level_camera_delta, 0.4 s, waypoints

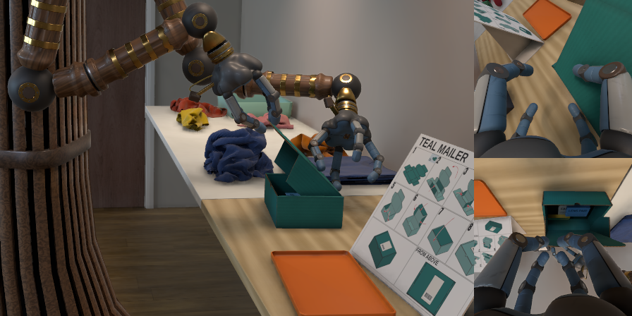R 77 268 1731, 57 82 5, 51 -41 76, 30, tips 0 -25 179, 25 0 178, 0 25 178, -25 0 179. L 287 398 1800, -7 66 -75, -97 -20 -9, 110, tips 0 65 179, 65 0 178, 0 -65 179, -65 0 179. Base. Camera 1323, 1 20 98, 100 -3 0

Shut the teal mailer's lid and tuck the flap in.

R515507574498500519501t500500500i500500500m500501500r500500499 L499500499500500500501t500500500i500500500m500500500r500500500 B500500500
